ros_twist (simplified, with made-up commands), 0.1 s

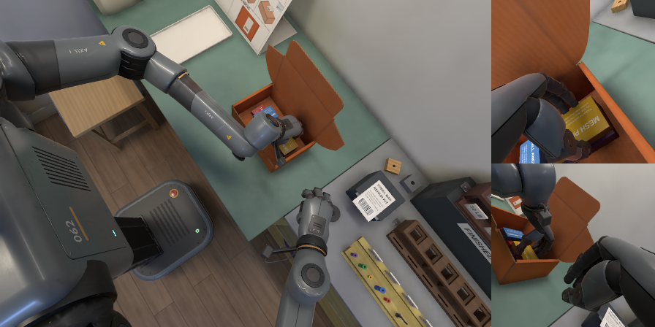R 511 -245 944, 34 23 -91, 74 53 41, 7, tips 16 35 124, 24 58 125, 6 58 125, -14 59 121. L 609 -59 831, 0 0 -100, -100 3 0, 54, tips 17 -11 124, 27 -81 125, 6 -82 124, -16 -81 121. Base. Camera 317 -180 1595, 18 16 -97, 82 -56 6

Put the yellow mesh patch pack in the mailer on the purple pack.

right_twist: {linear: {x: 0.000, y: 0.000, z: 0.000}, angular: {x: 0.00, y: 0.00, z: 0.00}}
right_gripper: {position: 0.007}
right_thumb: {thumb_x: 0.000, thumb_y: 0.000, thumb_z: 0.000}
right_index: {index_x: 0.000, index_y: 0.000, index_z: 0.000}
right_middle: {middle_x: 0.000, middle_y: 0.000, middle_z: 0.000}
right_ring: {ring_x: 0.000, ring_y: 0.000, ring_z: 0.000}
left_twist: {linear: {x: 0.005, y: -0.004, z: -0.003}, angular: {x: 0.00, y: 0.00, z: 0.00}}
left_gripper: {position: 0.040}
left_thumb: {thumb_x: 0.000, thumb_y: 0.000, thumb_z: 0.000}
left_index: {index_x: 0.000, index_y: 0.000, index_z: 0.000}
left_middle: {middle_x: 0.000, middle_y: 0.000, middle_z: 0.000}
left_ring: {ring_x: 0.000, ring_y: 0.000, ring_z: 0.000}
cmd_vel: {linear: {x: 0.000, y: 0.000}, angular: {z: 0.00}}
